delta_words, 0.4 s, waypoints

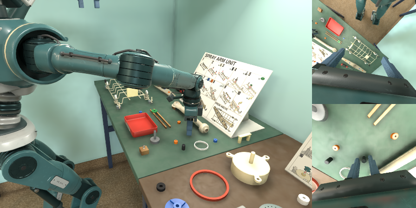R 138 444 704, 1 100 0, 15 0 99, 26. L -291 -27 965, -2 100 1, -76 -2 65, 110. Base. Camera 466, 0 42 91, 100 0 0

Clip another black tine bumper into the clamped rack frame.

R down 5 tipaway 0 L right 0 B500500500
